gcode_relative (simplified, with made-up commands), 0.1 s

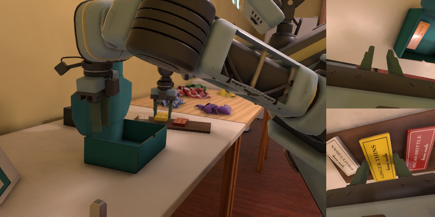R 582 -412 822, 0 1 -100, -99 -16 0, 54. L 539 229 940, -1 -13 -99, 0 -99 13, 30. Base. Camera 197 850 1135, 28 -94 -21, -95 -30 6

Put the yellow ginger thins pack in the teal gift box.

T1 G91 G1 X0.2 Y-0.1 Z6.6 A0.0 B0.0 C0.0 S52.1
